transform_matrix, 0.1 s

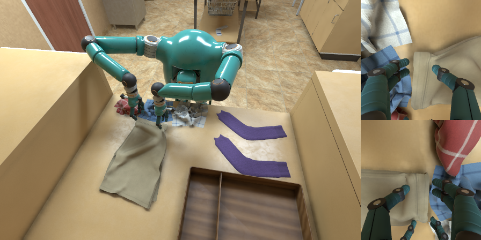R 376 -229 71, 8 0 -100, -100 1 -8, 46, tips 0 -32 146, 12 31 147, -12 31 146. L 380 -79 44, 10 0 -100, 100 -1 10, 46, tips 0 32 145, 12 -31 147, -12 -32 147. Base. Camera 991 252 878, -60 -22 -77, -28 96 -5
right matrix: -0.012 -0.997 0.083 0.376 -1.000 0.012 0.000 -0.229 -0.001 -0.083 -0.997 0.071; gripper: 0.046; thumb: 0.000 -0.032 0.146; index: 0.012 0.031 0.147; middle: -0.012 0.031 0.146
left matrix: 0.014 0.995 0.096 0.380 1.000 -0.014 -0.001 -0.079 0.000 0.096 -0.995 0.044; gripper: 0.046; thumb: 0.000 0.032 0.145; index: 0.012 -0.031 0.147; middle: -0.012 -0.032 0.147
base: 0.000 0.000 0.000

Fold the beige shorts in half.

right matrix: -0.013 -0.997 0.082 0.376 -1.000 0.013 0.002 -0.229 -0.003 -0.082 -0.997 0.071
left matrix: 0.014 0.996 0.093 0.381 1.000 -0.013 -0.006 -0.079 -0.005 0.093 -0.996 0.044; index: 0.012 -0.032 0.147; middle: -0.012 -0.031 0.146
base: 0.000 0.000 -0.001
